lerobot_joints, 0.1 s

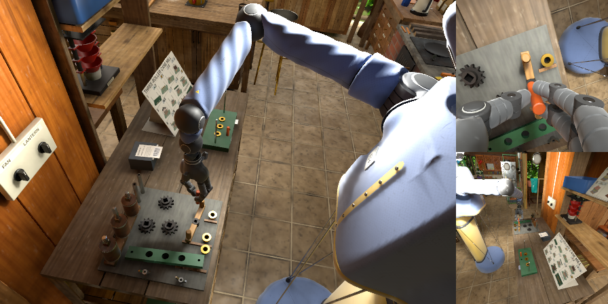R joints 96 25 -113 111 -68 3 8, 646 -44 186, -8 3 -100, -97 24 9, 0, tips 0 -12 176, 15 10 178, -15 11 178. Torso joints 902. Base. Camera 396 560 1116, 16 -67 -73, -95 -31 7
{"j1.pos": 96.0, "j2.pos": 25.4, "j3.pos": -112.6, "j4.pos": 110.9, "j5.pos": -68.1, "j6.pos": 2.6, "j7.pos": 8.0, "grip.pos": 0, "thumb_x.pos": 0.0, "thumb_y.pos": -12.2, "thumb_z.pos": 175.9, "index_x.pos": 15.2, "index_y.pos": 9.9, "index_z.pos": 177.7, "middle_x.pos": -15.2, "middle_y.pos": 11.1, "middle_z.pos": 177.6, "t1.pos": 901.9, "forward.pos": 0.0, "left.pos": 0.0, "turn_left.pos": 0.0}

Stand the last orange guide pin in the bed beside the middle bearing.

{"j1.pos": 97.8, "j2.pos": 30.4, "j3.pos": -113.9, "j4.pos": 112.5, "j5.pos": -68.3, "j6.pos": 3.6, "j7.pos": 4.4, "grip.pos": 0, "thumb_x.pos": 0.0, "thumb_y.pos": -3.6, "thumb_z.pos": 172.2, "index_x.pos": 15.2, "index_y.pos": 3.2, "index_z.pos": 174.8, "middle_x.pos": -15.2, "middle_y.pos": 4.6, "middle_z.pos": 175.3, "t1.pos": 897.9, "forward.pos": 0.0, "left.pos": 0.0, "turn_left.pos": 0.0}
